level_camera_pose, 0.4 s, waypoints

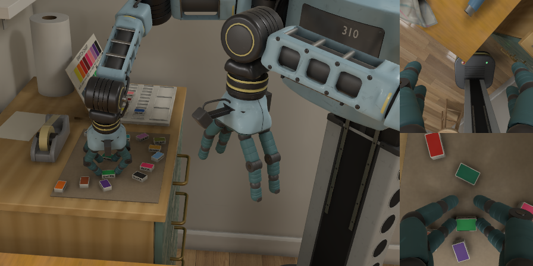R -179 621 924, -6 95 30, 98 0 21, 18, tips 19 -18 130, 19 17 130, -19 21 131, -19 -22 131. L 84 420 630, 0 100 0, -59 0 81, 112, tips 19 66 131, 19 -66 131, -19 -66 131, -19 66 131. Base. Camera 1446, 3 49 87, 100 -6 0
R455655481494595530598500521018t500500500i500500500m500500500r500500500 L521605407500600500441500581112t500500500i500500500m500500500r500500500 B500500500

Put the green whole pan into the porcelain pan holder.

R457649486494595530598500520024t500498501i500504501m500498500r500503499 L521605408
